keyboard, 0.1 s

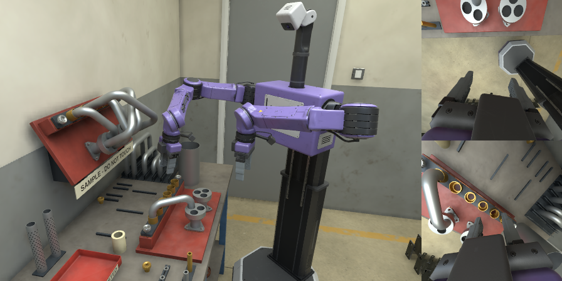R -167 512 1014, -17 98 7, -60 -16 78, 44. L 129 472 912, 0 100 0, 38 0 92, 81. Base. Camera 1523, 1 36 93, 100 -2 0

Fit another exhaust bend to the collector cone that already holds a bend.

R> a6 r2 w24 i1 q3 j1
